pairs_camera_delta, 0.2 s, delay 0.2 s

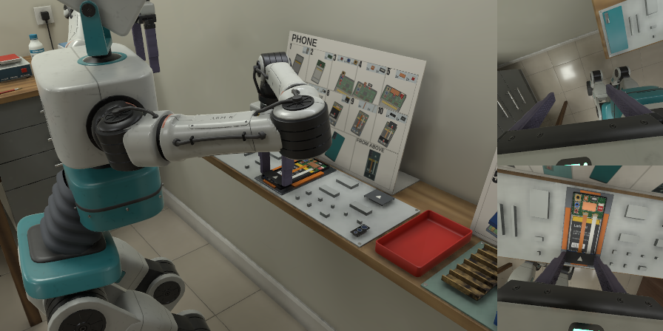R 65 19 1108, 4 88 47, 60 36 -72, 70. L -284 -291 1313, 4 88 47, 45 40 -79, 128. Base. Camera 569, -4 -88 -47

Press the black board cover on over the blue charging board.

R: position x=+0 y=+2 z=+1 rotation rx=-0.1 ry=+0.0 rz=+0.0 grip=+5 | base forward=+0 left=+0 turn_left=+0.0
